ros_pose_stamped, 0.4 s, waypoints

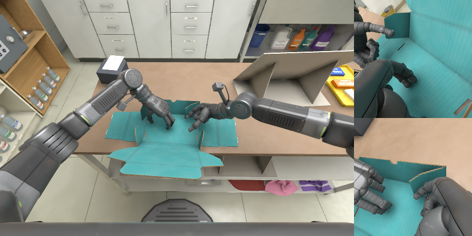R 432 -51 894, -33 74 -58, 90 7 -42, 55, tips 15 -1 124, 15 94 125, 6 44 74, -10 40 66, -21 39 60. L 449 73 858, -5 1 -100, 33 94 -1, 61, tips 15 -9 125, 23 -85 125, 6 -84 125, -10 -40 66, -22 -39 59. Base. Head 0 55. Camera 64 -1 1453, 57 0 -82, 0 -100 0
right_pose: {position: {x: 0.4321, y: -0.0510, z: 0.8945}, orientation: {x: -0.667, y: -0.588, z: -0.135, w: 0.437}}
right_gripper: {position: 0.0551}
right_thumb: {thumb_x: 0.0153, thumb_y: -0.0010, thumb_z: 0.1243}
right_index: {index_x: 0.0150, index_y: 0.0945, index_z: 0.1251}
right_middle: {middle_x: 0.0061, middle_y: 0.0437, middle_z: 0.0741}
right_ring: {ring_x: -0.0097, ring_y: 0.0401, ring_z: 0.0659}
right_little: {little_x: -0.0214, little_y: 0.0392, little_z: 0.0597}
left_pose: {position: {x: 0.4493, y: 0.0730, z: 0.8575}, orientation: {x: -0.167, y: -0.986, z: 0.001, w: 0.027}}
left_gripper: {position: 0.0608}
left_thumb: {thumb_x: 0.0147, thumb_y: -0.0090, thumb_z: 0.1246}
left_index: {index_x: 0.0235, index_y: -0.0854, index_z: 0.1253}
left_middle: {middle_x: 0.0062, middle_y: -0.0840, middle_z: 0.1251}
left_ring: {ring_x: -0.0096, ring_y: -0.0404, ring_z: 0.0657}
left_little: {little_x: -0.0217, little_y: -0.0392, little_z: 0.0591}
base: {forward: 0.0000, left: 0.0000, turn_left: 0.000}
head: {pan: 0.000, tilt: 0.960}

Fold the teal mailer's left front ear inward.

right_pose: {position: {x: 0.4302, y: -0.0593, z: 0.9038}, orientation: {x: -0.664, y: -0.588, z: -0.147, w: 0.437}}
right_gripper: {position: 0.0555}
right_thumb: {thumb_x: 0.0153, thumb_y: 0.0000, thumb_z: 0.1243}
right_index: {index_x: 0.0149, index_y: 0.0952, index_z: 0.1262}
right_middle: {middle_x: 0.0061, middle_y: 0.0437, middle_z: 0.0742}
right_ring: {ring_x: -0.0098, ring_y: 0.0402, ring_z: 0.0652}
right_little: {little_x: -0.0210, little_y: 0.0393, little_z: 0.0593}
left_pose: {position: {x: 0.4457, y: 0.0750, z: 0.8471}, orientation: {x: -0.166, y: -0.986, z: -0.007, w: 0.034}}
left_gripper: {position: 0.0694}
left_thumb: {thumb_x: 0.0167, thumb_y: -0.0060, thumb_z: 0.1235}
left_index: {index_x: 0.0235, index_y: -0.0856, index_z: 0.1253}
left_middle: {middle_x: 0.0072, middle_y: -0.0962, middle_z: 0.1270}
left_ring: {ring_x: -0.0097, ring_y: -0.0405, ring_z: 0.0649}
left_little: {little_x: -0.0215, little_y: -0.0392, little_z: 0.0591}
base: {forward: 0.0000, left: -0.0001, turn_left: 0.000}
